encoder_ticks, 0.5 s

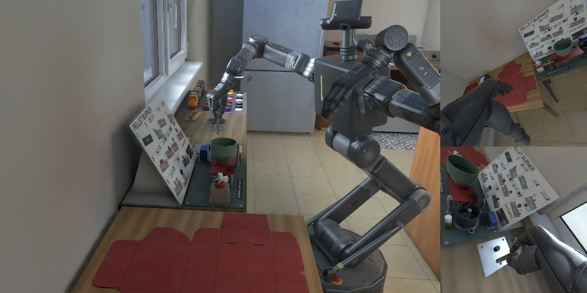R joints 123 56 -117 116 73 -51 49, 508 -203 150, 0 -1 -100, 94 33 -1, 0, tips 15 36 124, 16 58 126, 7 45 62, -10 42 56, -22 42 51. L joints -34 84 91 121 95 -101 25, 328 428 334, 0 0 -100, -100 0 0, 96, tips 15 12 123, 21 -106 124, 4 -106 125, -13 -107 122, -28 -104 102. Torso joints 202. Base. Camera 962 1341 630, -27 -89 -36, -96 28 2
3451,2688,711,3372,2875,1465,2600,0,15,36,124,16,58,126,7,45,62,-10,42,56,-22,42,51,1661,3004,3088,3422,3134,895,2335,96,15,12,123,21,-106,124,4,-106,125,-13,-107,122,-28,-104,102,202,0,0,2048

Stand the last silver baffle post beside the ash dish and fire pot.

3403,2475,758,3332,2831,1458,2749,1,16,47,121,18,46,122,7,45,62,-11,42,57,-22,42,51,1660,3003,3087,3422,3134,896,2336,96,15,12,123,21,-106,124,4,-106,125,-13,-107,122,-28,-104,102,202,0,0,2048
